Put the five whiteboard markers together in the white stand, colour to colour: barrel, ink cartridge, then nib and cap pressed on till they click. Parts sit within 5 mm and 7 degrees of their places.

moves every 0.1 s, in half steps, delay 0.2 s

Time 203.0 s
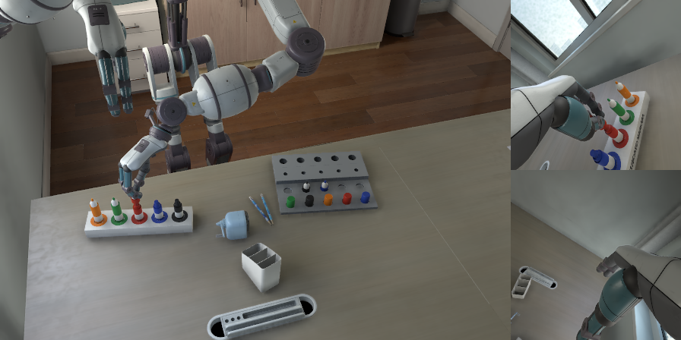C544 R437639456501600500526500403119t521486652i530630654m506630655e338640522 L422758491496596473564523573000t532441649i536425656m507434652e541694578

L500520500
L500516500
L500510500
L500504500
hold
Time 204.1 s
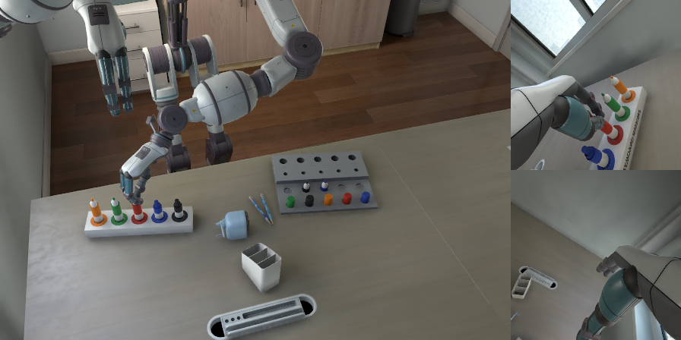C544 R437638456501600500526500403119t521486652i530630654m506630655e338640522 L422763491495596472564524573000t532440649i536425656m507434652e540697580

L502536499e495510503
Le496510500
L502532499
L505516497
L505502497
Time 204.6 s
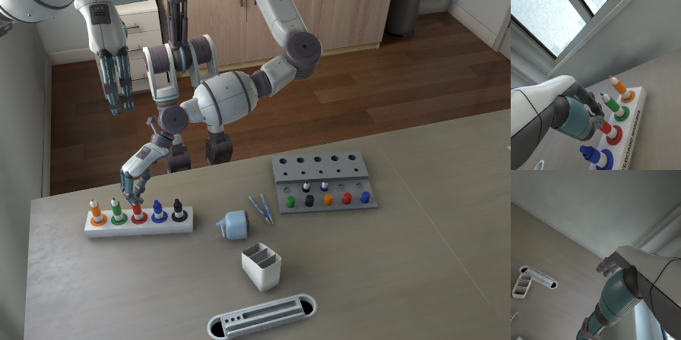C544 R437639456500600500526500403119t521486652i530630654m506630655e338640522 L421764492494596471564525573000t531439648i536424656m507436650e540698580

L504498495
hold
hold
hold
hold
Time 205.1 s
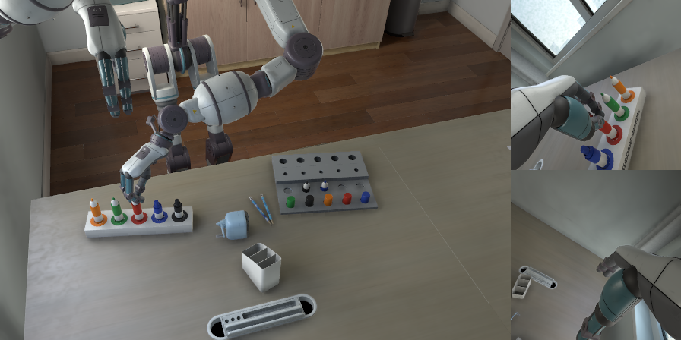C544 R437638455501600500526500403119t521486652i530630654m506630655e338640522 L422763491495596473564524573000t532440649i537424656m507440649e540697579

Lt497522505i501491500m499503495
Lt498524506
L500502500t499526506i501492500m499500497
Lt500514502i502490500m499499499
Lt499501499i501493500m500499501
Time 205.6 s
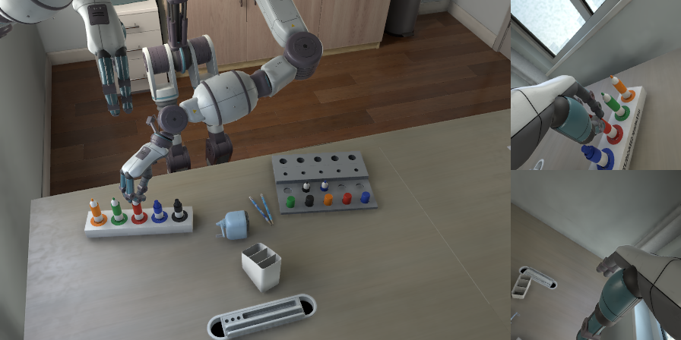C544 R437638456501600500526500403119t521486652i530630654m506630655e338640522 L422763491496596473564523573008t529458653i537417656m506443644e540697579

Lt498496499i497496500m501499502
Lt498495499i494500499
Lt498497500i494501499m500500501
hold
hold
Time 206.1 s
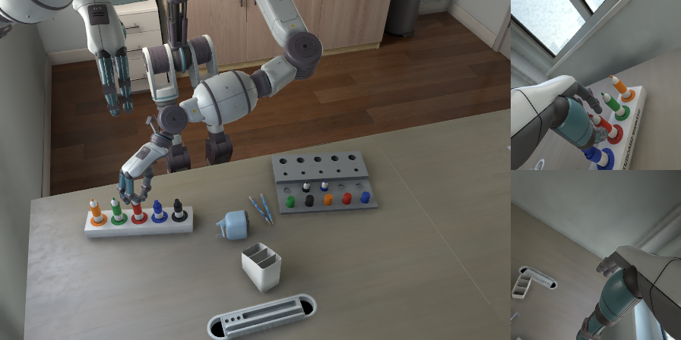C544 R437638456501600500526500403119t521486652i530630654m506630655e338640522 L422763491496596473564523573015t527461653i534411655m507441645e540697579

hold
L500490500e502490496
L500476500e506482494
L500460500i499500500e507476493
L500460500e507476493
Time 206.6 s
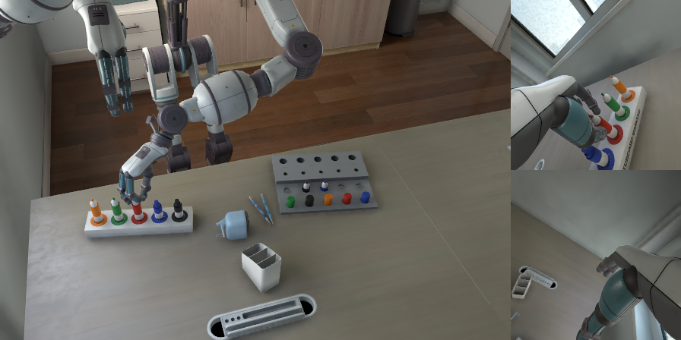C544 R437638456501600500526500403119t521486652i530630654m506630655e338640522 L422761491496596473564524573014t527461654i531411655m506442646e541695579

L500470500t499500500e506482494
Li499499500e502492496
L500502500500500500500
L500502500
hold
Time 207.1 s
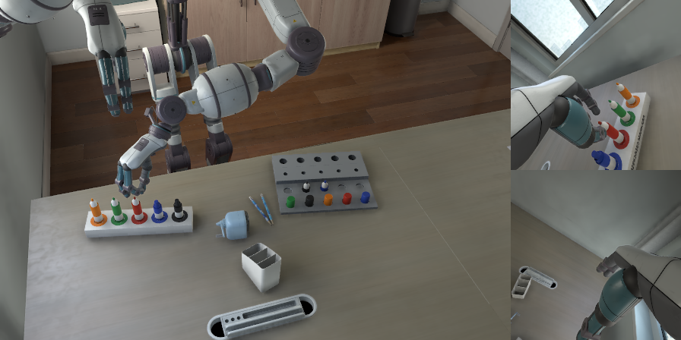C544 R437639456501600500526500403119t521486652i530630654m506630655e338640522 L422755491496596473564523573015t526461654i530410655m506442646e542692578

hold
L500500500
L503496501t496504500i503509500m501477509
L513480501t496507500i504506500m501475509
L530464507m502480506
L564466514503500501500m502493501e560460516
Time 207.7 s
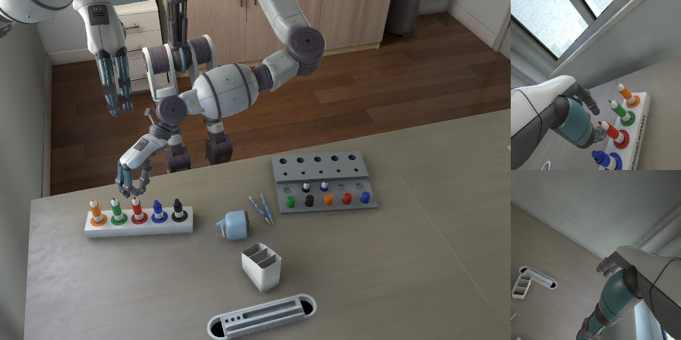C544 R437638456501600500526500403119t521486652i530630654m506630655e338640522 L422755491496596473564524573021t524463654i532415655m506429652e543692578

L596484524504500500500e583458532
L615502528507502500500
L618512529507502500500
L617518527507502500500
L614520526507500500500e579466556
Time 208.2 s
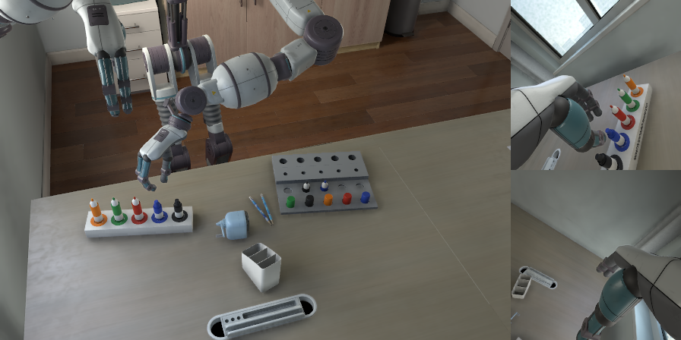C544 R437639456501600500526500403119t521486652i530630654m506630655e338640522 L442750497496597475564522574031t522467654i534416655m509416654e562683587

L614518526507500500500e573460555
L614518526506502498500e569456556
L615520528506502498500e565456556
L615518528507502500500e559452555
L615518528e555448553
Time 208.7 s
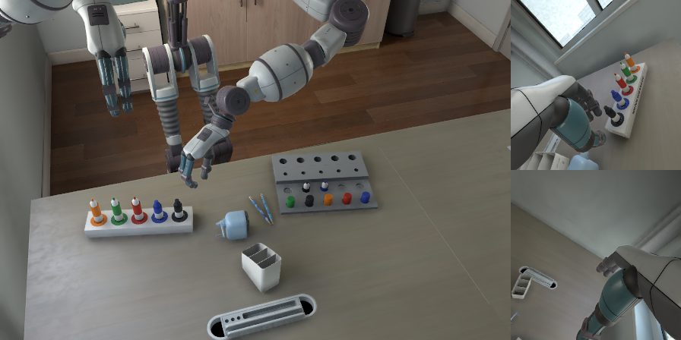C544 R437638456501600500526500403119t521486652i530630654m506630655e338640522 L471754504496598480565518574031t522467654i534416655m509416654e580675602

L616518525506500501500
L614520526507500500500
L614518526507502500500
L614518526506502498500
L617518527506500498500e527434530
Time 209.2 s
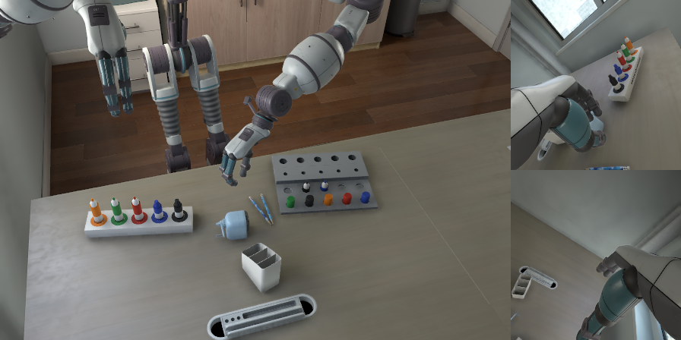C544 R437639456501600500526500403119t521486652i530630654m506630655e338640522 L499759512495599484565515574031t522467654i534416655m509416654e592661614

L616518525506500498500e529472548
L616518525506500498500e530514569
L614520529507502500500
L614518529507502500500
L613518527507502500500
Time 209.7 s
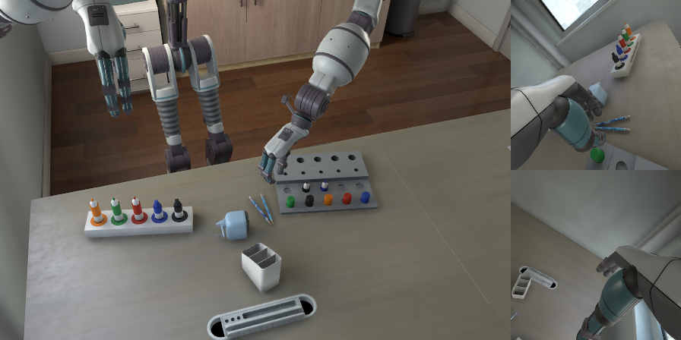C544 R437639455501600500526500403119t521486652i530630654m506630655e338640522 L528763519496599489566512574031t522467654i534416655m509416654e600657629

L612520526e516530561
L609524525504502500500e511524550
L603526524504502500500e506522539
L576528518
L547526510502500499500
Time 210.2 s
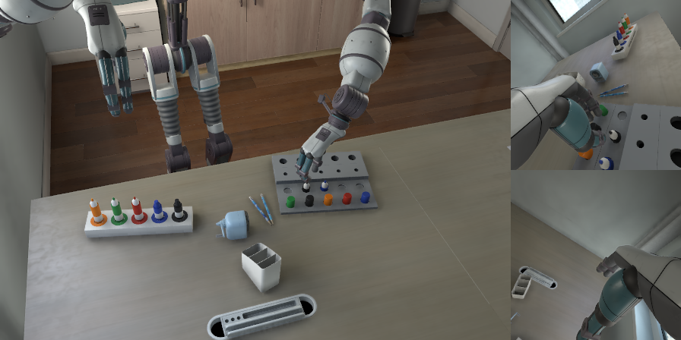C544 R437639456501600500526500403119t521486652i530630654m506630655e338640522 L556768526495600493567509573031t522467654i534416655m509416654e603665644

L519520504
hold
hold
hold
hold
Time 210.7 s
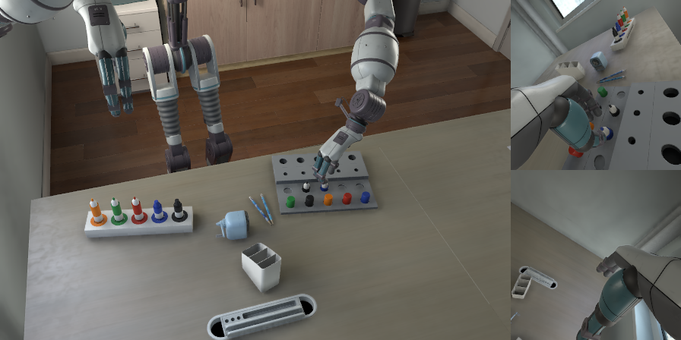C544 R437639456501600500526500403119t521486652i530630654m506630655e338640522 L565773528495600495568507573031t522467654i534416655m509416654e603668646

L500526500t499495500i500503500m500503500
L500550500t499493500i500505500m500504500
L498558501i500505500m500504500
L502540499t500494499i500505500m500504500
L500520500t500495500i500505500m500504500
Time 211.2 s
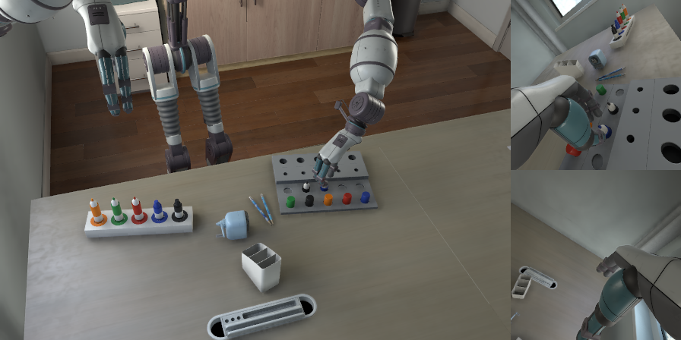C544 R437639456501600500526500403119t521486652i530630654m506630655e338640522 L565779529495600495568507573023t521462654i534420655m509419654e601673644

Lt500496500i500505500m500504500
Lt500496500i500505500m500505500
L500500500t500501500i500505500m500505500
Lm500499500
Lt501489497i499504499m500503498
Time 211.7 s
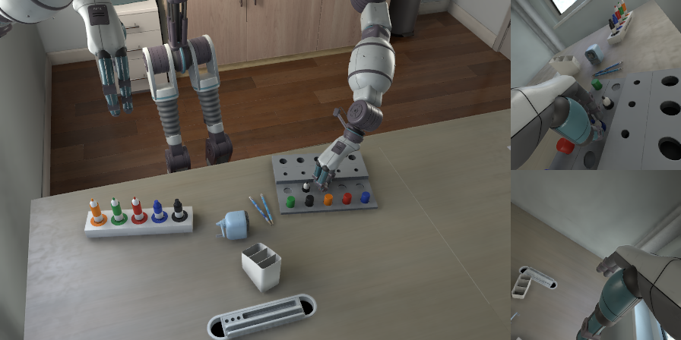C544 R437638456501600500526500403119t521486652i530630654m506630655e338640522 L565783529495600495568507573012t521458654i534427655m509425655e601674644

Lt502478493i498506497m500507496
Lm500508496
Lt502483494i499507497m499509496
Lt503485495m499511496
hold
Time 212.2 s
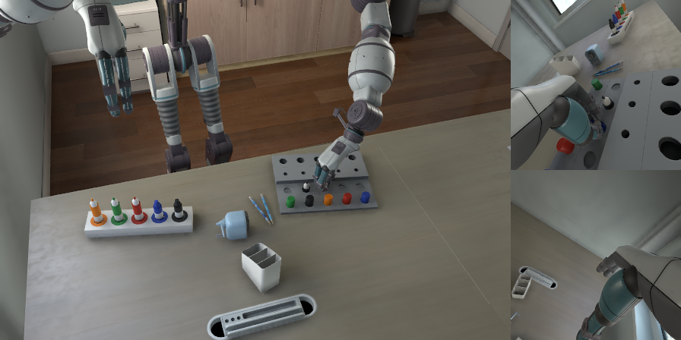C544 R437639456501600500526500403119t521486652i530630654m506630655e338640522 L565783529495600495568507573009t520455653i533428654m509424655e601675644

hold
L500476500e506478498
L499450498
L486418493t503484495i498508497m499511495
L464410492t503485495
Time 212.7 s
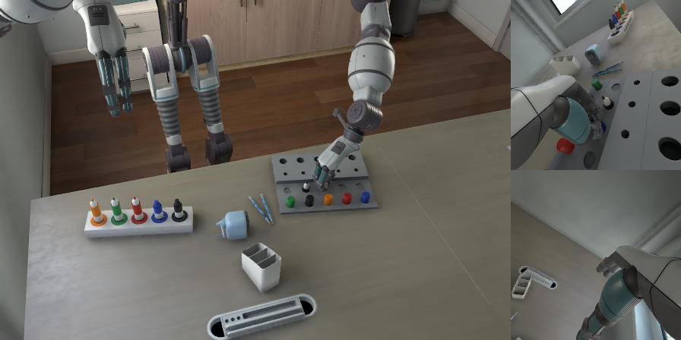C544 R437639456501600500526500403119t521486652i530630654m506630655e338640522 L565780529495600495568507573008t521455653i534428654m509424655e602671644

L431420482e508446478
L409444473503498501500t503484494e498452456
L392470469t503481494i498509497m500512495e489464438
L390478466t503479492i498510496m500513493e483470433
L387486468t504478492i498511496m499514493e476472425
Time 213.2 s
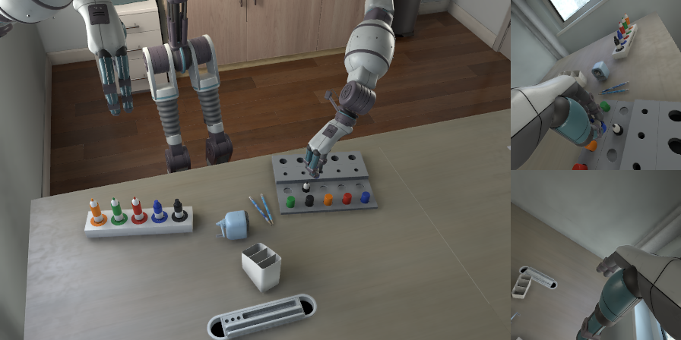C544 R437639456500600500526500403119t521486652i530630654m506630655e338640522 L551763525495600495567507574008t521455653i533428654m508424655e603659638

L387488468t503484495i499508498m499511495e472470420
L387486468t503485495i499507498
L386490471500498500500t503483494i499509497m500512494
L385490469t503485495i498507497m500511495
L386486467t503484495i498508497e456488424
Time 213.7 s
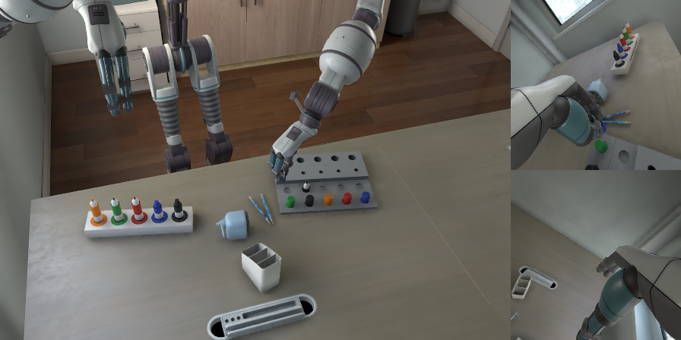C544 R437639456500600500526500403119t521486652i530630654m506630655e338640522 L523759516495600496567506574008t521455653i534428655m509424655e595652618

L386490471500498500500t503485496i498507498m499511495e453506430
L388488470e453516435
L387488468498498501500t503485495e451526439
L387490468i499507497e449532440
L387486465t503482494i499508497m499512494e445530440
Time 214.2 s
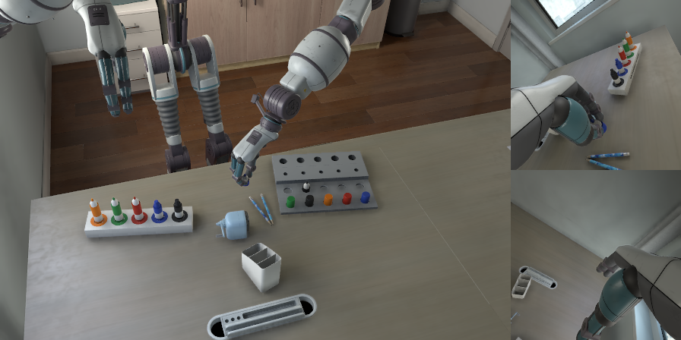C544 R437638456501600500526500403119t521486652i530630654m506630655e338640522 L494756507496600495565506575009t521455653i533428655m509424655e583654600

L387486468t503484494e441528441
L386490471500498500500t503482494e435528440
L388488467t503480493i498509497m499513494e431524440
L387490468t503483494i498508497m499512494e425524443
L387490468t503480493i498509496m499514493e422522445
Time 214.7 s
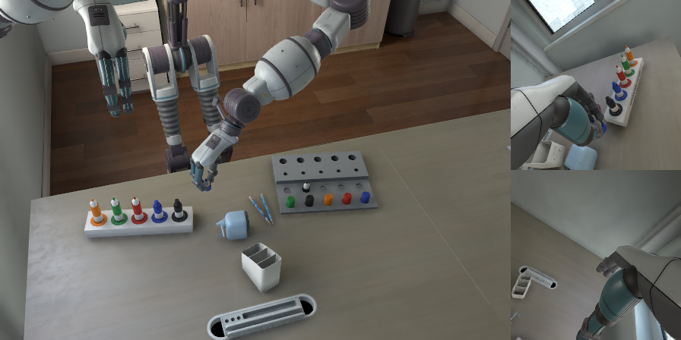C544 R437638456500600500526500403119t521486652i530630654m506630655e338640522 L466753499496600496564506576008t521455653i534428654m509424655e568660584

L390492469498498501500t503478492i498510496m499515493e422520448
L399500472e422520453
L423510480e441522467
L453512485
L481514496
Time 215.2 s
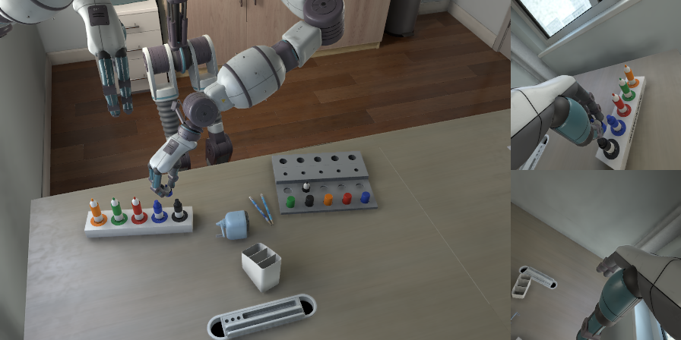C544 R437639456500600500526500403119t521486652i530630654m506630655e338640522 L439752491495600496564506577008t521455653i534429654m509424655e549664571

Lt503485495i498507498m499512494
hold
hold
hold
L500502500494500502500
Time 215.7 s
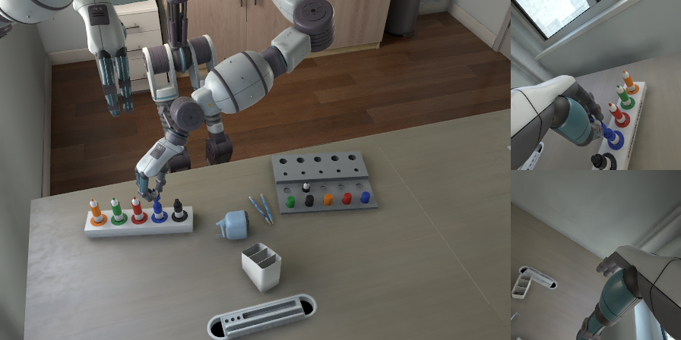C544 R437638456501600500526500403119t521486652i530630654m506630655e338640522 L435754490495600495564507577008t521455653i533428655m508424655e546666570

L499504503491500504500
L500508504488500503500
L500506504488500503500t502486495
L501516502492500503500
L501524502
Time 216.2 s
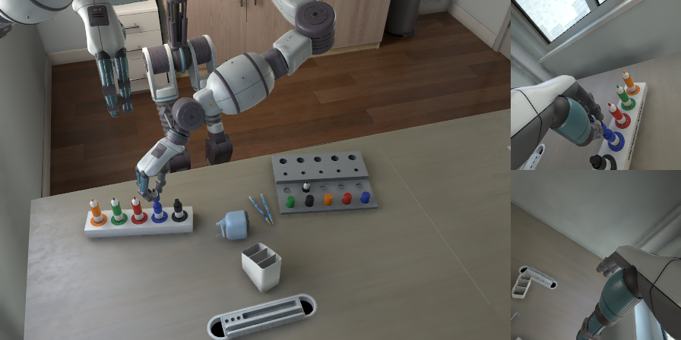C544 R437639456501600500526500403119t521486652i530630654m506630655e338640522 L435755490494599489564513576009t522455653i533428655m508424655e549672573

L498528501
L497526499e494512502
L499520498e496508500
L500516500e497508502
L501510502e499508503
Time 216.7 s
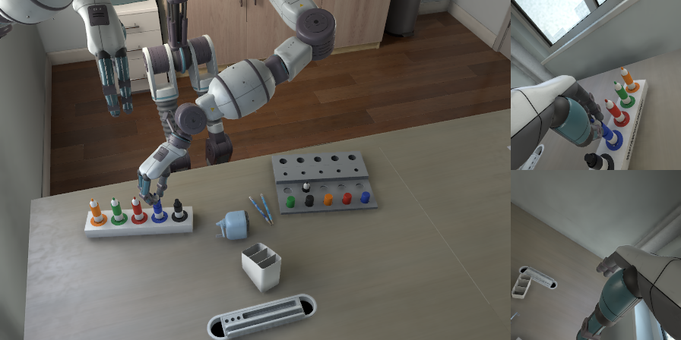C544 R437639456501600500526500403119t521486652i530630654m506630655e338640522 L435761490493599487563515576009t521455653i533428654m508425655e548676574

Le500504500
hold
hold
Lt502484495
L500506500t502485496i499507498
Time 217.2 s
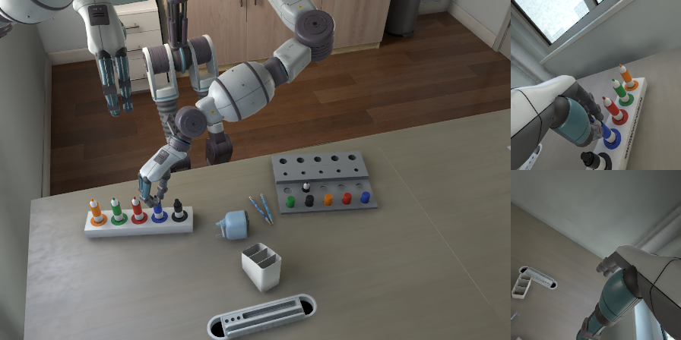C544 R437639456501600500526500403119t521486652i530630654m506630655e338640522 L435762490493599487563515576009t521455653i533428654m508425655e548677575

L500514500
L500522500
L501528502t502483494i499508497m500513494
L501532502t502479492i498510496m500511495
L502534499t503477491m500512495
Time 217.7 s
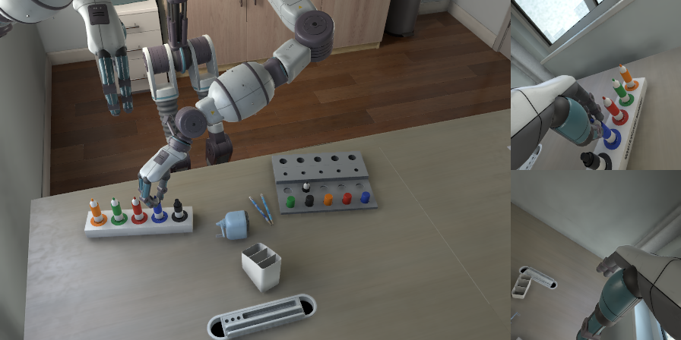C544 R437638456501600500526500403119t521486652i530630654m506630655e338640522 L434763490492599486563516576008t521455653i534429655m508424654e548678575

L502534499
Li498511496
L501524502
L501506502e501492497
L502498499e500486496
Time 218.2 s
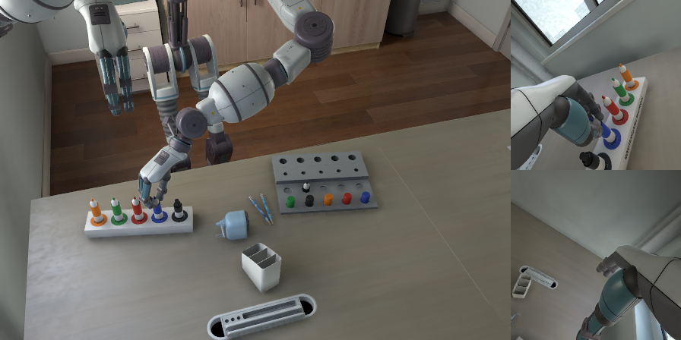C544 R437639456500600500526500403119t521486652i530630654m506630655e338640522 L435763490492599485563516576007t521453652i534428654m509423655e548679575

Le498488497
hold
hold
Lt503481494i498510497m499513495
Lt502486496i498507498m499511496
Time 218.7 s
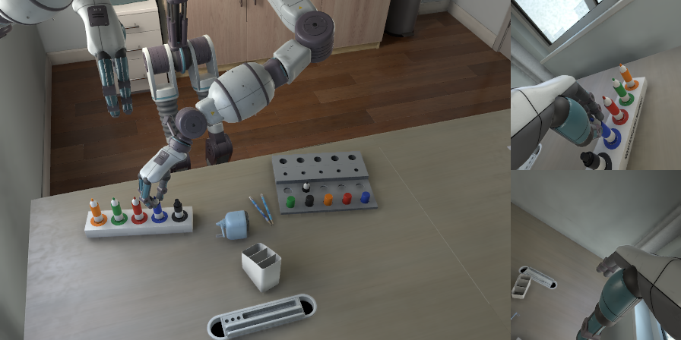C544 R437638456501600500526500403119t521486652i530630654m506630655e338640522 L435763490493599486563515576007t521453652i534428654m510423655e548678575

Lt502489497i498505498m499508497
L500500500t501496499i499502500m500502499
Lt500500499i501500500m500499500
Li501500500
Lt500500499i500499499m500499499
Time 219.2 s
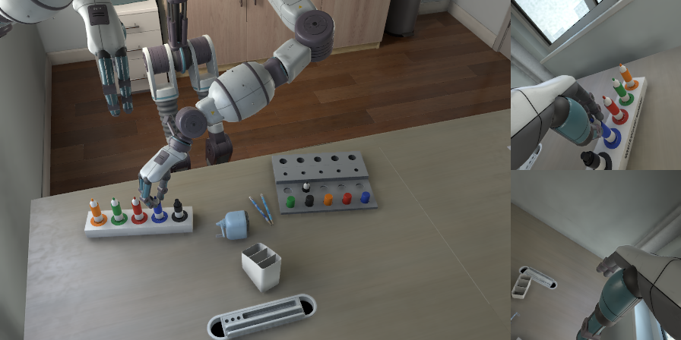C544 R437638456501600500526500403119t521486652i530630654m506630655e338640522 L435762490493599487563515576009t521454653i534427655m509423656e548677575

Lm500498500
Lt500502500i500497500m500496500
Lt501509501i500492500m500493500
Lt501512501i499489500m500492499
Li499493500m500497499
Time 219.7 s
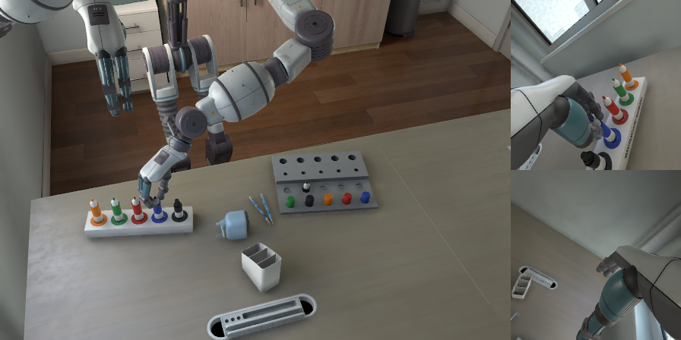C544 R437638456501600500526500403119t521486652i530630654m506630655e338640522 L435762490493599487563515576015t520456652i535425654m509419655e548677575

Lm500501499
hold
L500486500m500502500
L500460500
L502428499e515452493
